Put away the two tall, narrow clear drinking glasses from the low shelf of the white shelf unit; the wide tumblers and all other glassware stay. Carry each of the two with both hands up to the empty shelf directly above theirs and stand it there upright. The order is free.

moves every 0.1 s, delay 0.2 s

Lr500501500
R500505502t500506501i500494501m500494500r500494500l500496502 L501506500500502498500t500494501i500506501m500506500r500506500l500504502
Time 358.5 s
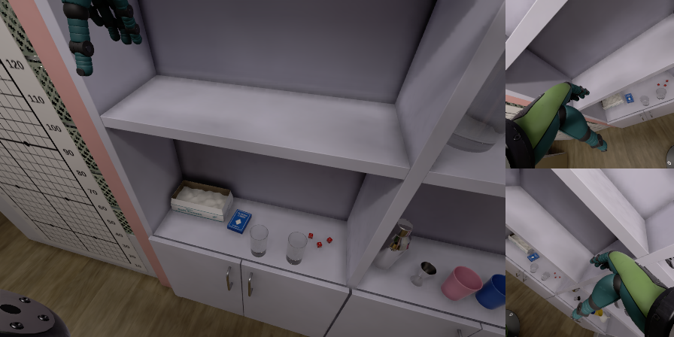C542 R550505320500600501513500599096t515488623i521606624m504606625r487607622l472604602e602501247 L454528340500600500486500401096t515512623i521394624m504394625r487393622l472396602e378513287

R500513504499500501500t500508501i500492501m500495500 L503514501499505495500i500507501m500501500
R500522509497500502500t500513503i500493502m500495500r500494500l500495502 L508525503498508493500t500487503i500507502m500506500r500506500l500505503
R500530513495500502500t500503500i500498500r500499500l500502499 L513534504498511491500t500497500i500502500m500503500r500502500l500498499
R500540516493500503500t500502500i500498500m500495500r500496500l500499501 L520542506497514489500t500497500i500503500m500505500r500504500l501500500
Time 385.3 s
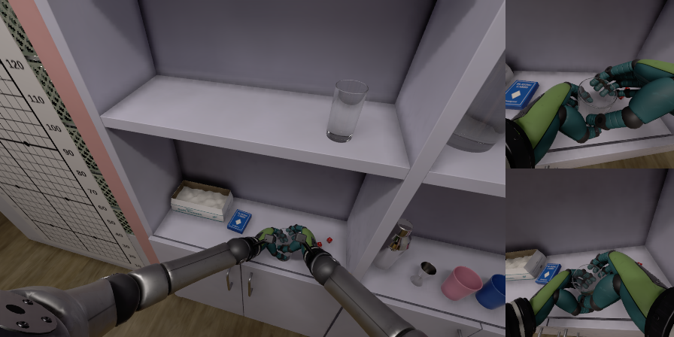C542 R527685370437568537551500586059t515513625i521587625m504587626r487582622l472590609e570617260 L529698369568573491487500401051t515485624i522420625m504419625r487425622l472424609e433628301

R491452489500503500500l500498500e528493492 L492452490500503500500
R490450486500503500500t503537489i499478497m500487498r501494499l500498501e524493492 L490450487500504499500
R489450485500503500500l500497501e519493494 L490450486500504499500
R489451484500503500500e516493496 L490451485500503499500
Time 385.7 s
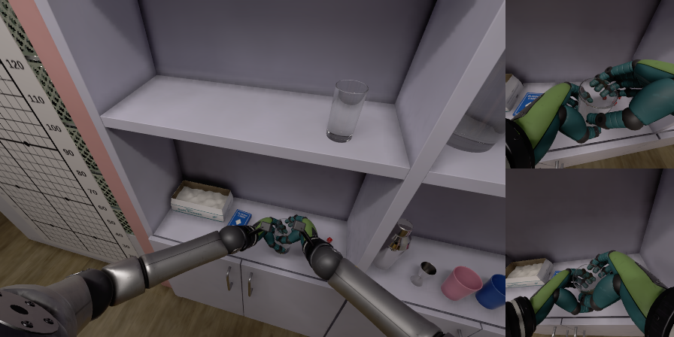C542 R523663366439568540554500584054t515517624i521585625m504586625r487581621l472588609e585613255 L525676365568573488483500402051t514485624i522420625m504419625r487425622l472424609e417622302

R489451483500503501500l500501500e513493498 L490450484500503499500
R490452482500503501500t503537488l500501500e511493499 L490451482500504500500t503462488r501505499
R490452481500503500500e509492502 L491451482
R490453481499503500500l500501500e507490504 L492452482500503499500
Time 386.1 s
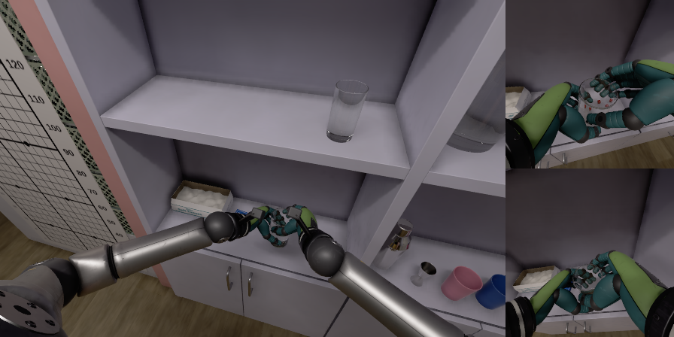C542 R519642358441568543559500581053t515516624i521584625m504585625r488581621l472588610e591610254 L520655357567573485478500403051t514485624i522420625m504419625r488425622l472424609e405614304

R491453481e506489506 L492451482500503499500
R491453482500502501500e504488508 L492451482
R491452482e502487511 L492450482500502499500
R490452483500501500500e499486514 L492449483
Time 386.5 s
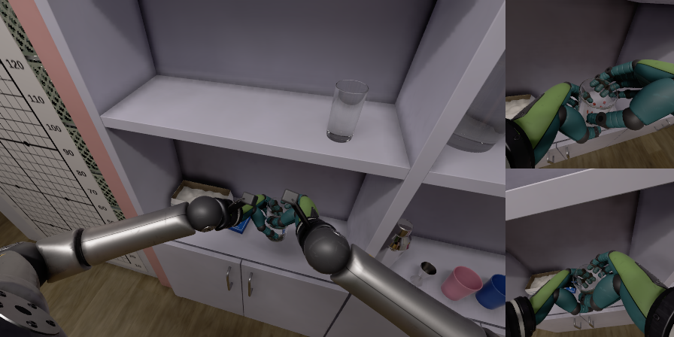C542 R515621350442568545562500579053t515517624i521584625m504586625r488581621l472587610e593606256 L516634348566573482475500403051t514485624i522420625m504419625r488425622l472424609e396604306

R490452484e497484516 L492449485
R490451486e496481518 L492448487t504462489
R490451489e493479520 L492447489
R490450493e491476522 L492446492
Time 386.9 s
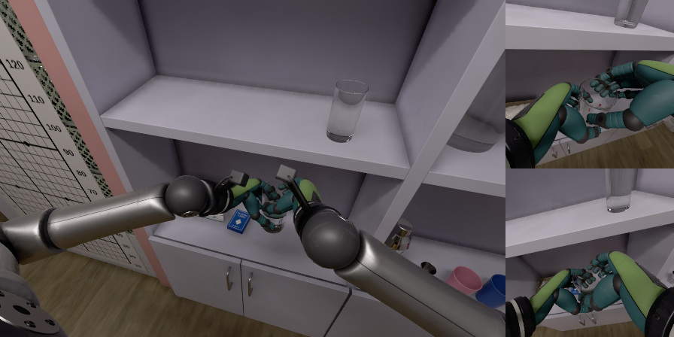C542 R511599343443568546562499578053t515517624i521585625m504586625r488581621l472587610e593599263 L512613341566573481473499404051t514485624i522420625m504419625r488425622l472424609e390593309

R490451496499499500500e489474523 L491446496500499499500
R489451502499498500500e488471523 L491446501500498499500
R488451508499498501500e486469522 L490446506501498499500
R489454516499497501500e485469521 L490449515501497499500t505461488i498522495
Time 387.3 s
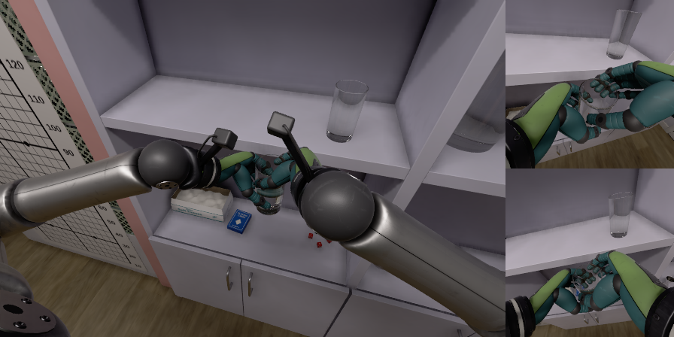C542 R507579340443568545561499579053t516517624i521585625m504585625r488581621l472587610e590590270 L508593339566573482474499403051t514485624i521420625m504419625r488425622l472424609e388584313

R489457524499497500500e489461518 L490451522500497499500
R490464533499497500500e496450515 L491457531500497499500
R491468540499497501500e500443511 L492462538500496499500
R493476545499497501500e498445507 L493469543500496499500
